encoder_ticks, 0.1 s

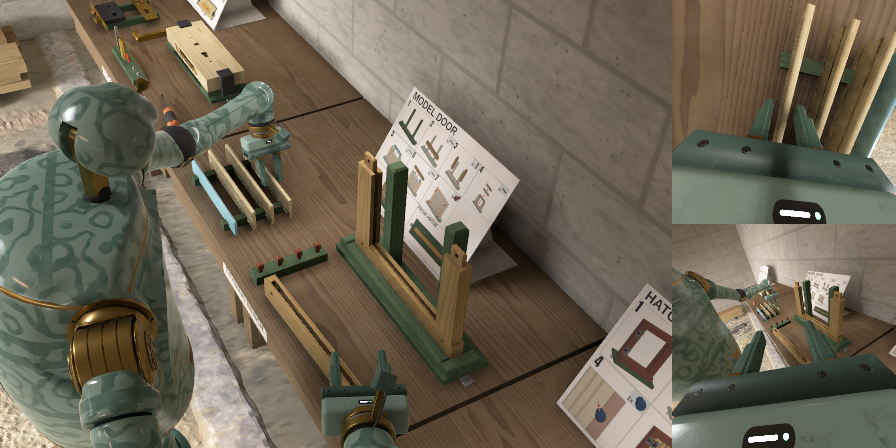R joints 13 63 17 110 -67 92 -82, 387 -295 420, 16 97 -16, 99 -17 -1, 54. L joints 33 49 11 43 88 -117 -75, 398 625 53, 7 -27 -96, -96 -26 0, 30. Torso joints 367. Base. Camera 187 -1024 1323, 17 74 -65, 98 -22 0
2192,2762,2244,3301,1287,3090,1117,54,2429,2610,2176,2535,3054,713,1196,30,367,0,0,2048

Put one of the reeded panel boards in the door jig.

2193,2762,2242,3301,1288,3089,1117,54,2428,2607,2173,2530,3043,728,1186,4,367,0,0,2048
